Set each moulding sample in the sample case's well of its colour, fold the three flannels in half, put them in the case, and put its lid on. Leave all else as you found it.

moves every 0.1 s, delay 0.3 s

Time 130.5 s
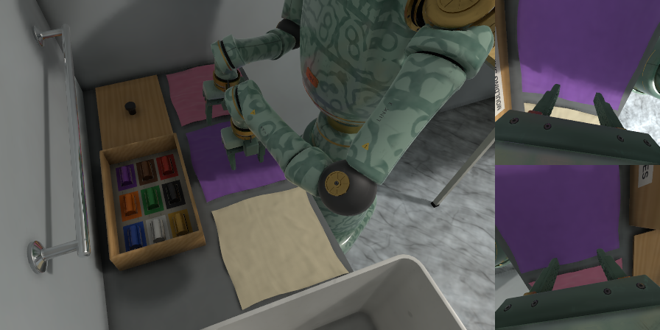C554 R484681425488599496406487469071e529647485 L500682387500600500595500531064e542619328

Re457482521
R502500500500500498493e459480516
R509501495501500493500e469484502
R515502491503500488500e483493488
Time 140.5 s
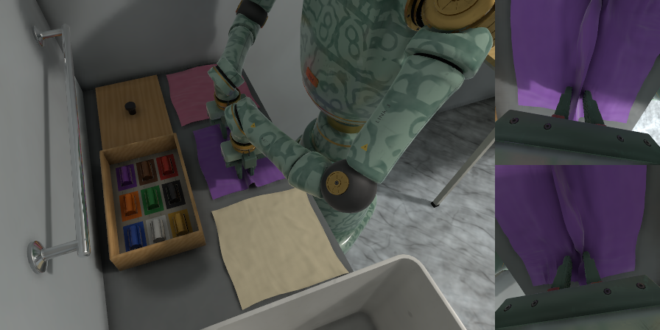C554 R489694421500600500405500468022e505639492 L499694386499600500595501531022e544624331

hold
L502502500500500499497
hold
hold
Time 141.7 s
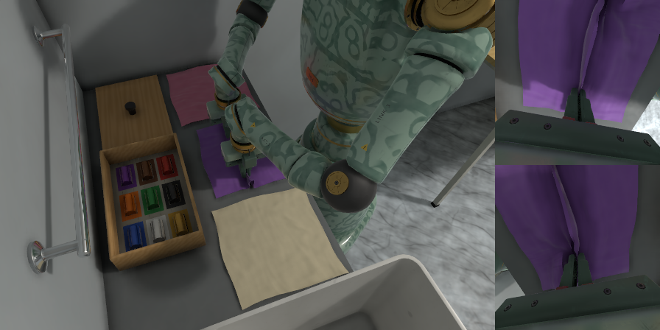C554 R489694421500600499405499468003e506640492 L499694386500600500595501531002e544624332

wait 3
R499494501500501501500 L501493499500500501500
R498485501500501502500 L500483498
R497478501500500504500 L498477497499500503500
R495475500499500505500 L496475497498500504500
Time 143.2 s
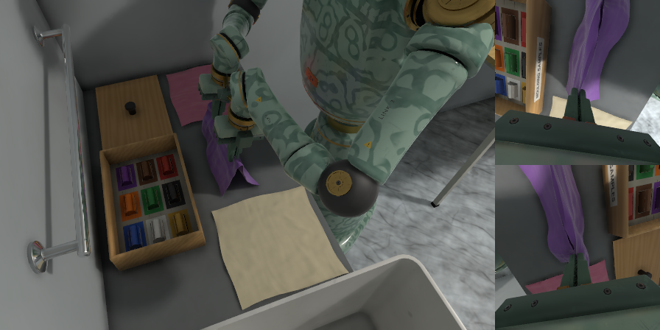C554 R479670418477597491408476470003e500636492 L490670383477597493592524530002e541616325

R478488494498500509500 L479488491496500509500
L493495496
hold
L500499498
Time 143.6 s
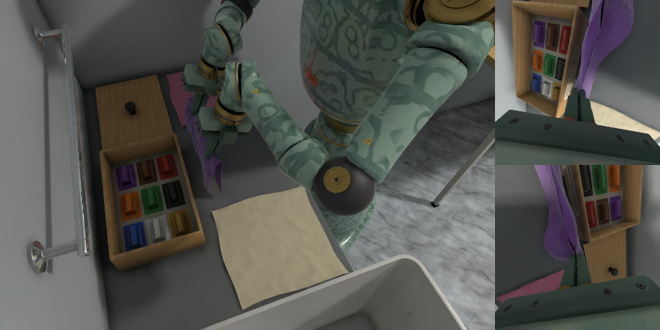C554 R466662413460591486414458471003e495633490 L477662378460591487586542529002e539612324

hold
hold
hold
hold
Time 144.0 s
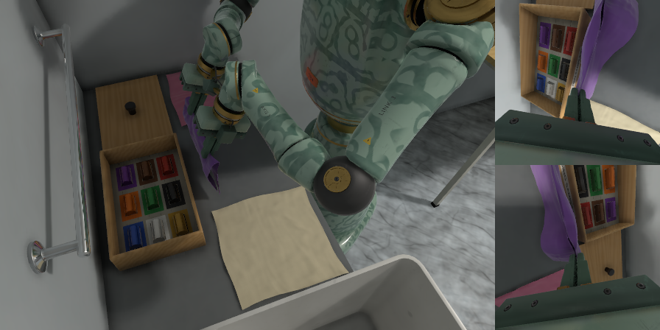C554 R465661412459590486415456471003e494632490 L476661378458590487585544528002e539612324

hold
hold
hold
hold
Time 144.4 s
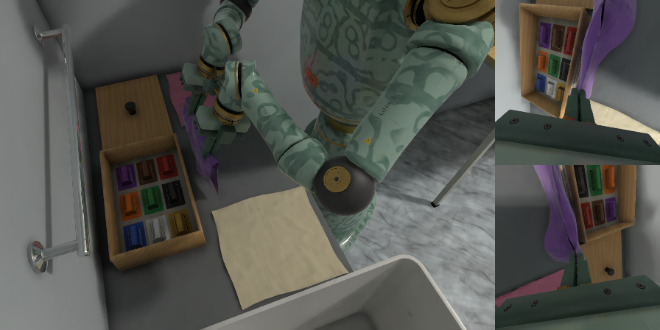C554 R465661412459590486415456471003e494632490 L476661378458590487585544528002e539612324

hold
hold
hold
hold
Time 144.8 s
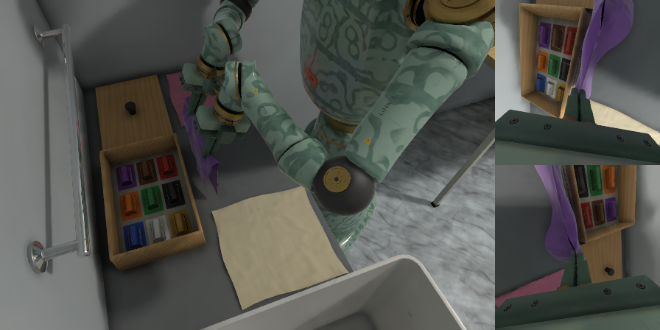C554 R465661412459590486415456471003e494632490 L476661378458590487585544528002e539612324

hold
hold
hold
hold
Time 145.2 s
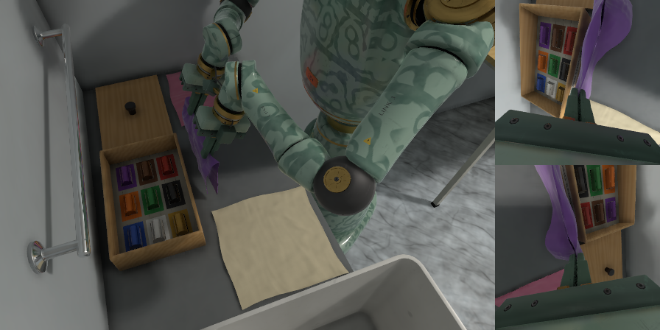C554 R465661412459590486415456471003e494632490 L476661378458590487585544528002e539612324

hold
hold
hold
hold
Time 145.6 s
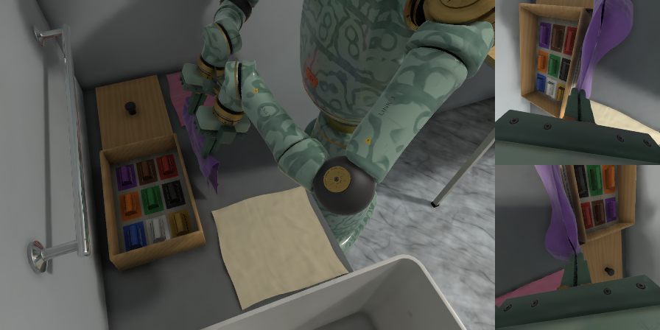C554 R465661412459590486415456471003e494632490 L476661378458590487585544528002e539612324

hold
hold
R489503498500500502500 L490504495499500501500
R480508495499500503500 L482508492499500503500
R485512496499500503500 L486512493499500503500
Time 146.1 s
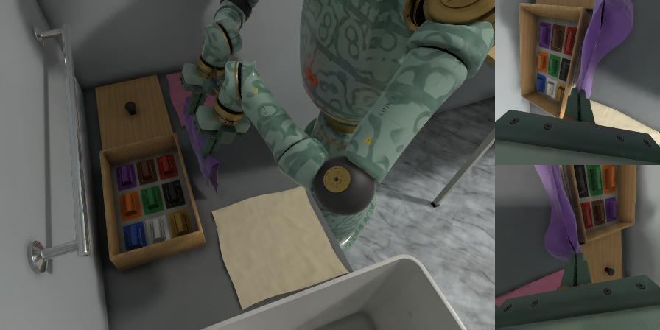C554 R465661412459590486415456471003e494632490 L476661378458590487585544528002e539612324

R496515500499500503500 L497515497498500503500
R508519505499500504500 L508519502498499504500
R515522508499500504500 L516522505498499504500
R519523509499501504500 L520523505498500504500
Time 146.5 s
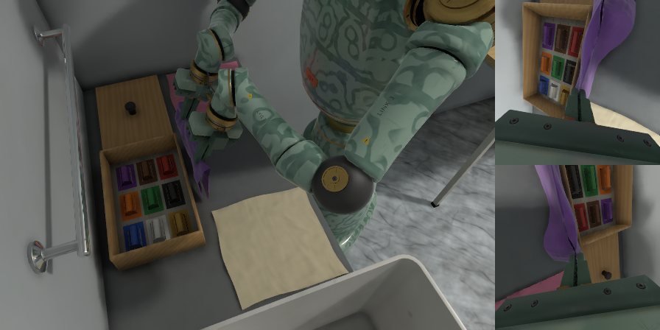C554 R460665410456588485416453472003e493632490 L471665376456589486584546528002e539614325

R520523509499501504500 L521522506498500504500
R521521509499500505500 L521521506498500504500
R521520510499500505500 L522520506498499504500
R520518509499500505500 L521518506498499505500
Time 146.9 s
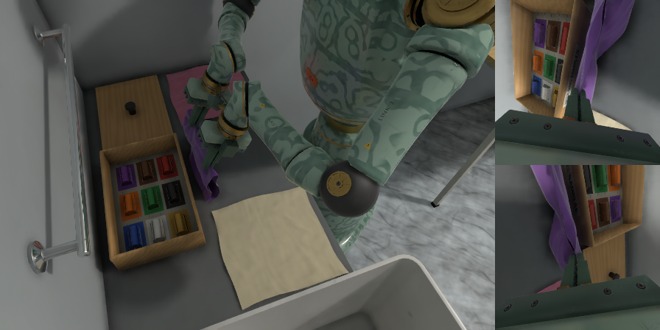C554 R467675413451586483419448473003e499635495 L477675378451586484581552527002e545620327

R518516508499500505500 L519516505498500505500
R517514508499500504500 L517514505498500505500
R515513508499500504500 L516512504498500504500
R514511507499500505500 L515511504498500504500
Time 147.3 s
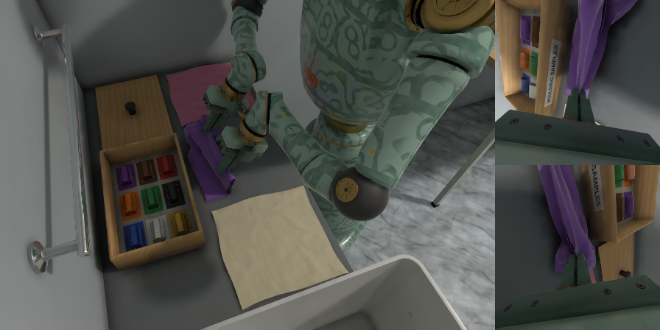C554 R474682416446582482422443474003e503637499 L485682381446582483578557526002e549624328

R513509506499500504500 L514509503498499504500
R512507506499501504500 L513508503498499504500
R511505506 L511505503498500503500
R507503504500500502500 L507503501
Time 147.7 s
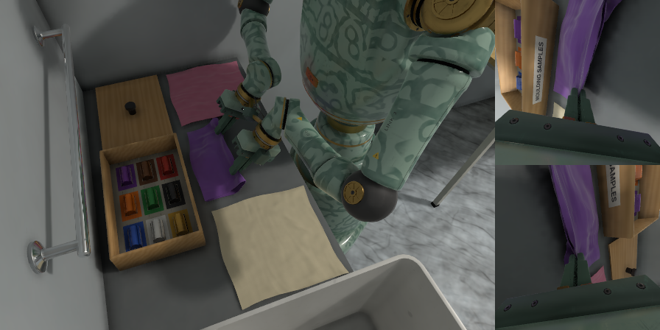C554 R481688418441578480426438475003e508639502 L492687384441579482575562525002e554629330

hold
hold
hold
R495491499501501499500 L496491496500499499500
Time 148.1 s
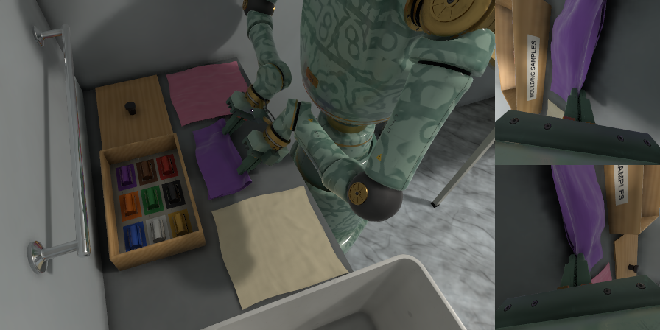C554 R485690420438576479428435476003e511640503 L496690385438576480572565524002e558631331

R490482497501501497500 L491482493500499497500e492491493
R485477495502500496500 L487478491501500496500
R483476494502500496500e487496492 L484476491501500495500
R480475493503501494500 L481474490501500494500
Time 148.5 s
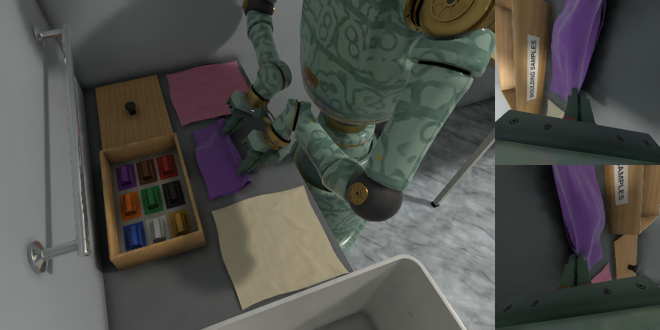C554 R485689420439576479428435476003e511640503 L496688385438576480572565524002e557631331

R477473492503501493500 L478473488501499493500
R475473490503500493500 L477473487502499492500
R475475490503500493500 L476475486502500492500
R477478491503501493500 L478479487502500492500
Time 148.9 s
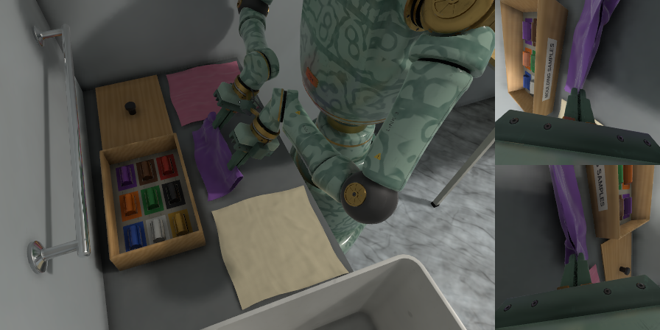C554 R478679417445581481423441475003e506639500 L489678382444581482577559525002e552625327

R479482492503501493500 L480482488502499493500
R481486493503500494500 L483485489502499493500
R484488494503500495500 L485488491501500494500
R490493497502500496500 L491493494500500496500
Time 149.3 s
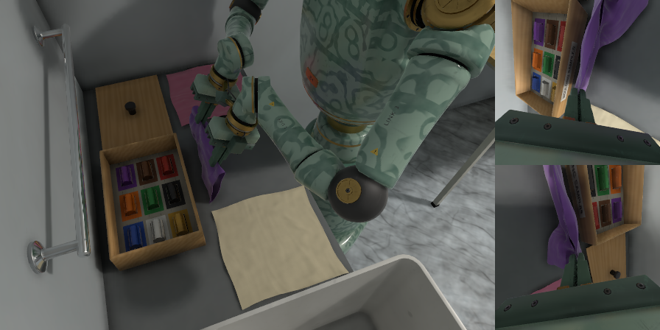C554 R468668412454587484417451473003e500637491 L479668377454587485583549527002e545619325

hold
hold
hold
hold
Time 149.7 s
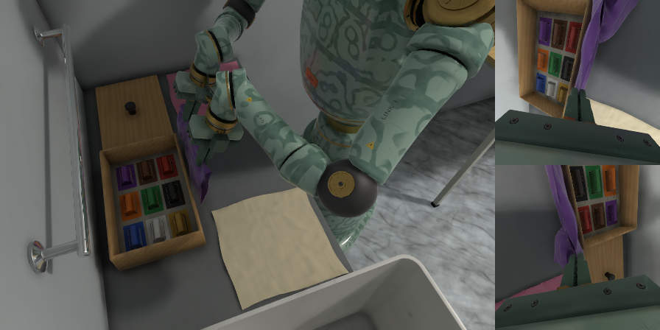C554 R462664409462591487413459471003e496634485 L473664374461591488587541529002e540614325

hold
hold
hold
hold
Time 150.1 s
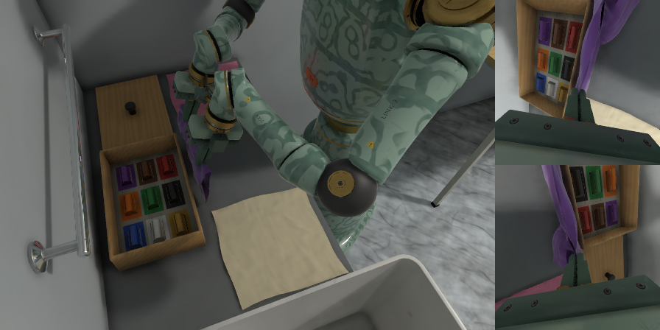C554 R462664409462592486413460471003e496634485 L473663374461591488587541529002e540614325

hold
hold
hold
R499500502 L500500499
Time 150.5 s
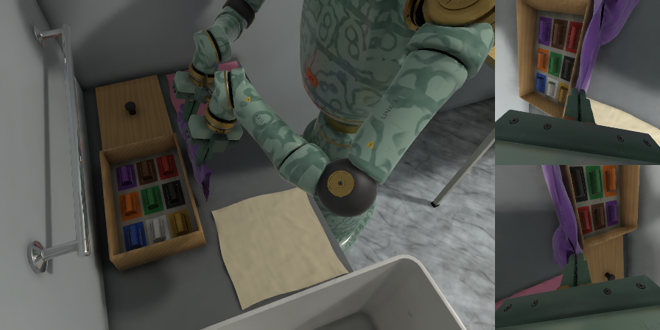C554 R462664409462592486413460471003e496634485 L473663374461591488587541529002e540614325

R496503505500501501500 L497503501
R492506508 L494506504
R492508509500500502500 L494508505499500501500
R495508507 L497509504
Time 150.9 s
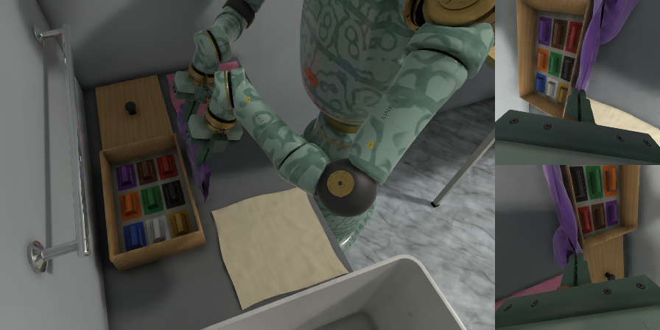C554 R462664409462592487413460471003e496634485 L473664374461591488587541529002e540614325

R500509506 L501509502499500501500
R502509505501500501500 L503509502499500501500
R505509506 L506509502499499501500
R508508506500501502500 L509508502499499501500
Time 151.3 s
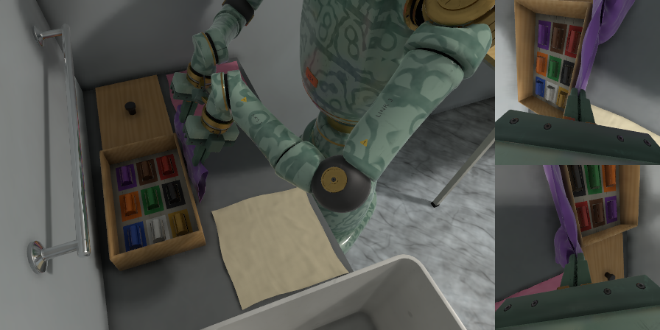C554 R459667411460591486414458471003e496634488 L470667376460591487586542528002e539616328

R510505505 L511505502499500501500
R512502504500500502500 L513503501499500501500e506501496
R515502503 L516502500499500501500
R517502503500500501500 L519501499499500502500
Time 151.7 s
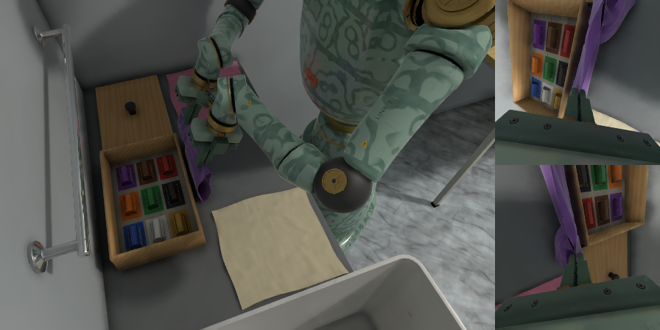C554 R462671413458590486415456472003e498635491 L473671378458590487585544528002e541619328

R519501503500500502500 L519501499
R518501503e508504503 L519502499499499501500
R517502503500501502500e507504503 L518503499498499501500
R516503503 L518503500
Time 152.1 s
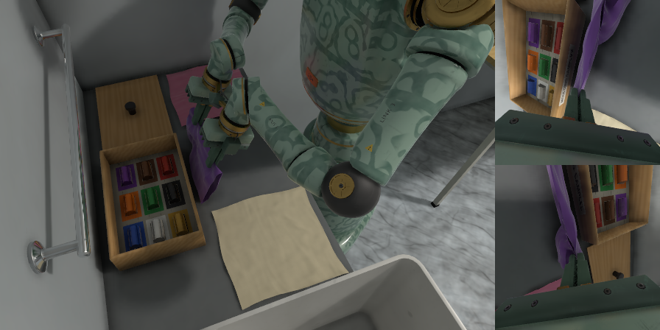C554 R468672413457589485415455472003e501637493 L479672379456589487584546528002e544619326

R517503504 L518503500499500501500
R517504504500500502500 L517504500499500502500
R516505504 L517505500
R515505504 L516505500499499501500
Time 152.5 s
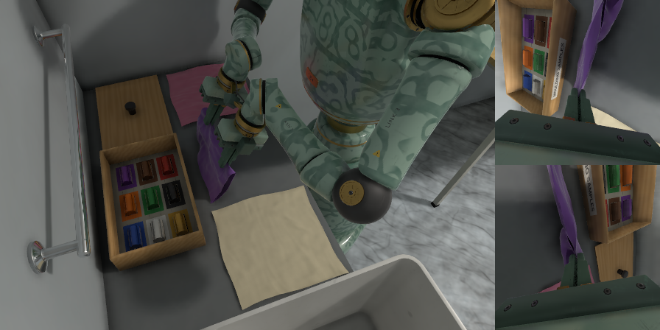C554 R475673414455588484417452473003e505639494 L487673379455588486583548528002e549621325

R509502503 L510503499
R503501502501500501500
hold
hold
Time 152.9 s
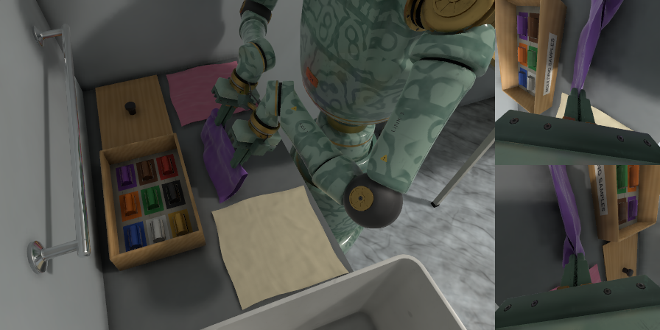C554 R483675415453587484417451473003e509641495 L493674380452587485582550528002e553623324

hold
R507504503 L508504500
R514508505 L515508502
R517510506 L518510502
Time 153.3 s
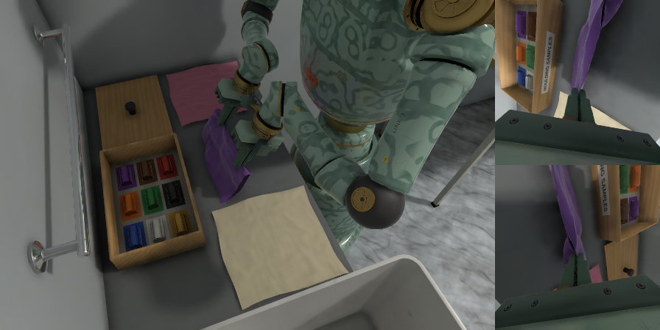C554 R483675415453587484418450472003e509641495 L494675380452587485582550528002e554624324

R516511506 L517511502499500500500
R515512506 L516512502e507504501
R515513506 L516513502499500499500e506503501
R514513506501501499500 L515513502
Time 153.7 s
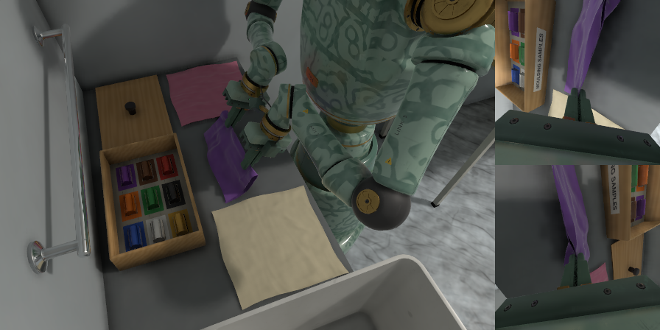C554 R490679417453587484418450472003e513642497 L501679382452587485582550528002e558626324

R512513505 L513512502500499498500
R510512505501500499500 L512512501
R509511505501500499500 L510511501
R508509504501500499500 L509510501499500499500
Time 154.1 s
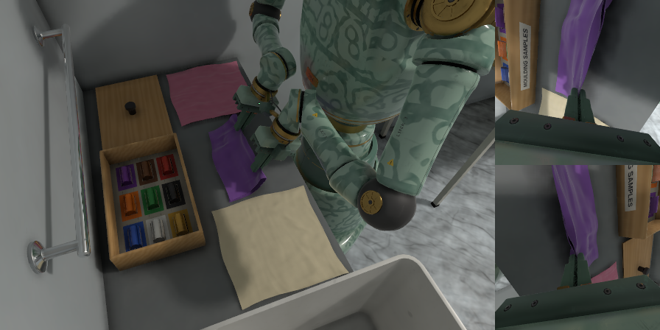C554 R496684418454587484417451473003e516643499 L506684383453587485583549527002e560627325

R506508504501500499500 L508508500500500498500
R503505503
R501502502 L502502499
hold
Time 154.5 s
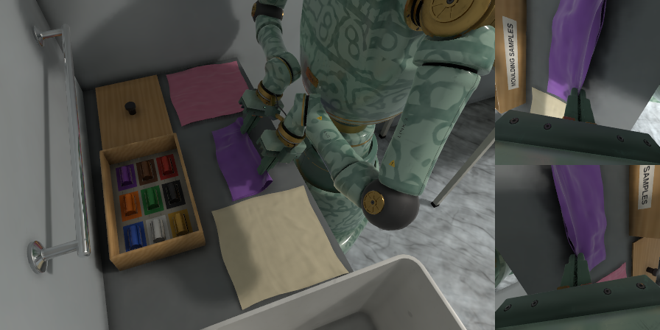C554 R499688419455588485417452472003e517643500 L510688384454588485583548528002e562629326

hold
R501501502501501498510 L502501499500500498510
R503502503502501497519 L504502499500500497520
R504502503502500496500e498499500 L504501500501500496500
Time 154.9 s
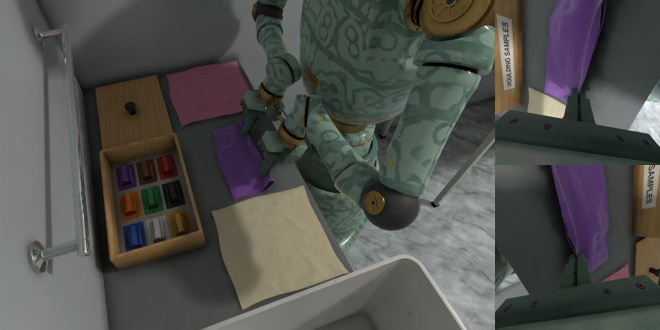C554 R500689419455588485416453472003e518643500 L511689384455588486584547528002e563629326

R505501502502500495507 L505501502501500495507
R506500503502500494500 L506501502502500494500
R508500503502500493505 L508500503502500493505
R509501503502500492500 L509499503502500492500
